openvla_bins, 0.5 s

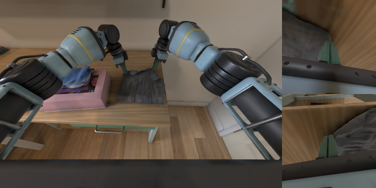R 82 -161 582, -22 62 76, 14 78 -60, 1. L -94 -137 570, 22 59 78, -15 -77 62, 2. Base. Head 0 52. Camera 402, 0 -62 -79

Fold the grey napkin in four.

127 121 123 128 128 128 85 128 122 123 128 128 128 83 128 128 128 128 128
